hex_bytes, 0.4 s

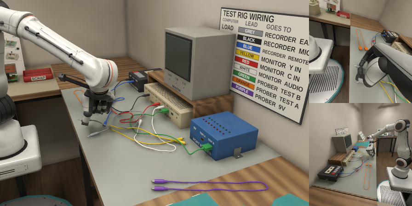R -264 474 904, -31 95 1, -1 -2 100, 0, tips 24 53 154, 26 78 157, 9 64 89, -15 61 79, -31 59 72. Base. Camera 519, 0 40 92, 100 0 0

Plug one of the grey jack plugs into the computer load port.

71794D6707377F3A8EFFF80F82D7DD8117DB7DF800800800800800800800800800800800800
